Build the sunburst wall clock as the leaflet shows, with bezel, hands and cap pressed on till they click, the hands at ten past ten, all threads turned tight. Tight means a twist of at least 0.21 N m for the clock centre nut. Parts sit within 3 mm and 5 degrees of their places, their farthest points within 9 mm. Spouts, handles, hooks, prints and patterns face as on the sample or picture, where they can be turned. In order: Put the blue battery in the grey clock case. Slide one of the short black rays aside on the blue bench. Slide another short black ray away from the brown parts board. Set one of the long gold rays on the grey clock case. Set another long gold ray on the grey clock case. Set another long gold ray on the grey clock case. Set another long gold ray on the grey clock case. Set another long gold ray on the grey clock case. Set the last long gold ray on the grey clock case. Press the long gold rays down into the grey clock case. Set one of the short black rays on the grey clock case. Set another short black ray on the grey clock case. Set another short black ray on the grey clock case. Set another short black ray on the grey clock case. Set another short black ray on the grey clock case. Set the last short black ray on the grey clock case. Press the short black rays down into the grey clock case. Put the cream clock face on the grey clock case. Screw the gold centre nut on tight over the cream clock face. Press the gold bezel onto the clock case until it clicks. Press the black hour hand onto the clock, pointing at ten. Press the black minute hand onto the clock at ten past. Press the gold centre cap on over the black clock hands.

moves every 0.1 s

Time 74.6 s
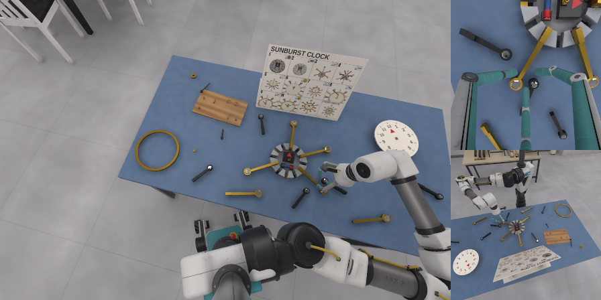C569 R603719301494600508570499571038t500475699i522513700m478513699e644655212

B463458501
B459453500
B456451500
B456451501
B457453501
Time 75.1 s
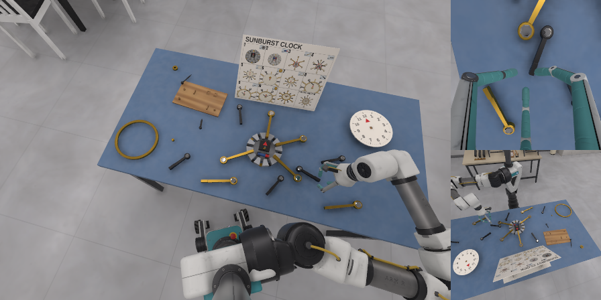C569 R603720302493599508570499571038t500475699i522513700m478513699e643655212

B461457501
B466463500
B474471500
B482480500
B492490500
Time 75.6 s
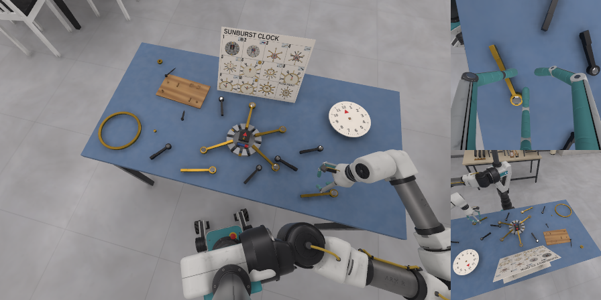C569 R599720301493599508570499571038t500475699i522513700m478513699e638655213

hold
hold
hold
hold
hold
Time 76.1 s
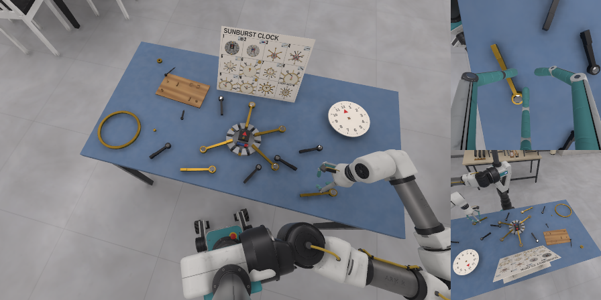C569 R600719301494599508570499571038t500475699i522513700m478513699e639655214

hold
hold
hold
hold
R493499502500499500500
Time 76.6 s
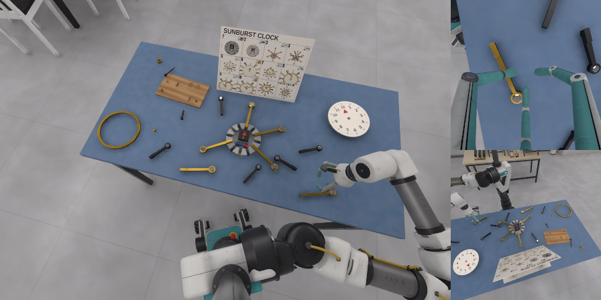C569 R601719301493599508570499571038t500475699i522513700m478513699e639655213

R485499505500497500500
R470499512500495499500
R455499518499492499500
R440498523499490499500e513498573
R430499525499488499500e510500588
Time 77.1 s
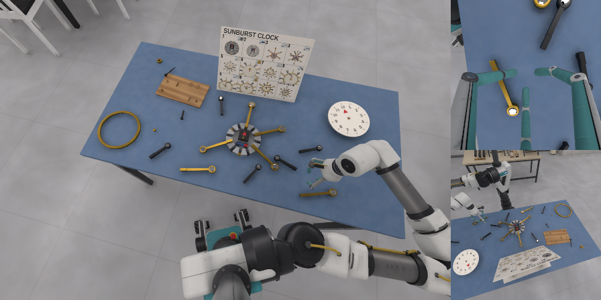C569 R588719307494600506564499576038t500475699i522513700m478513699e643654229

R424499525499487499500e503502600
R421499523499486499500
R420498521499486499500
R420498518499486499500
R419498515500486499500
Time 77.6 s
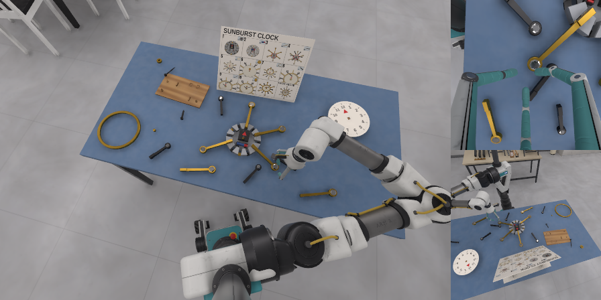C569 R557719316495600503549499587038t500475699i522513700m478513699e639654274

R419499513500486499500
R419499511500486499500e442501591
R419499508499486499500e435499583
R419499506499486499500e430497574
R418499503500486499500e425498566
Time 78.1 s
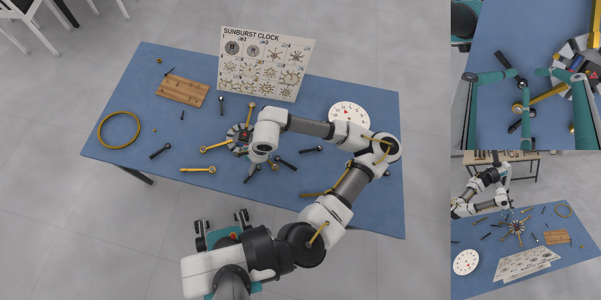C569 R524719320497600501530500595038t500475699i522513700m478513699e614654314

R418499500500486499500e421499557
R418499498500486499500e418499549
R418499496500486499500
R419499494500487499500
R424501492500488499500
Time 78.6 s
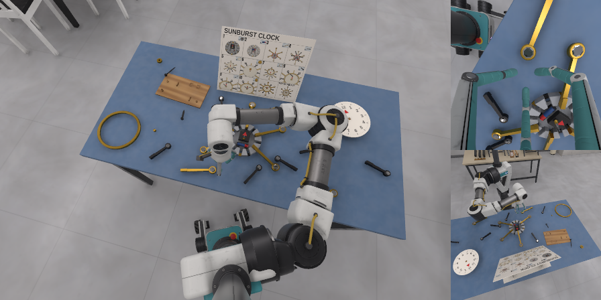C569 R491719320500600500510500599038t500475699i522513700m478513699e578653335

R433503491500489500500
R450508492500491500500
R466510494
R482509496501497501500
hold
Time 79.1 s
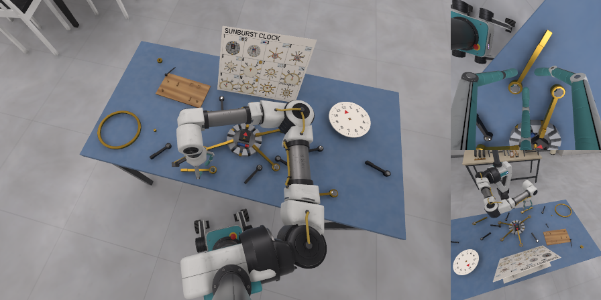C569 R472722317501600500499500600038t500475699i522513700m478513699e557655339

hold
R500499499500500500500
hold
hold
hold
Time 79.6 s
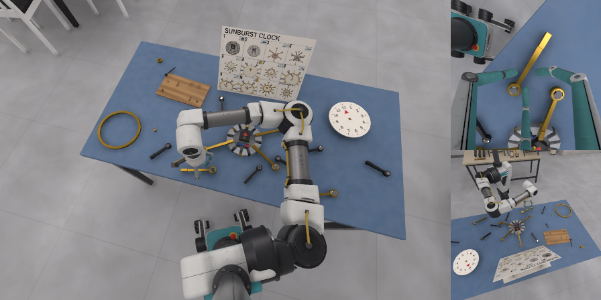C569 R471723317500600500499500600038t500475699i522513700m478513699e557655339

R500506498
R500513498
R501520498
R501521499
R500519499
